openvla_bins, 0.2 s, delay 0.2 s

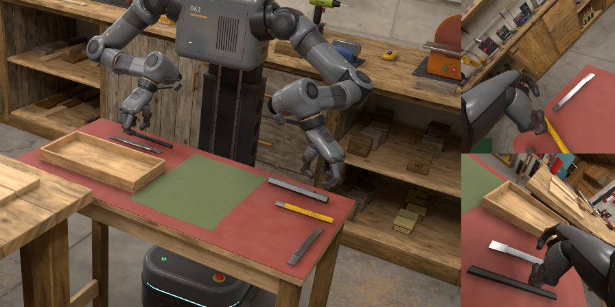R -294 -65 1787, -10 89 44, -62 29 -73, 18, tips 17 21 107, 26 67 108, 6 44 74, -13 40 66. L 219 72 1419, -11 89 44, -76 -36 54, 18, tips 17 -21 107, 26 -67 108, 6 -44 74, -13 -40 66. Base. Camera 803, 10 -89 -44

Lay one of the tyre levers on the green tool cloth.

128 128 128 128 128 128 41 128 128 128 128 129 128 128 129 128 128 128 129 120 160 118 131 104 116 39 128 127 128 128 127 128 128 128 127 128 128 129 128 128 128
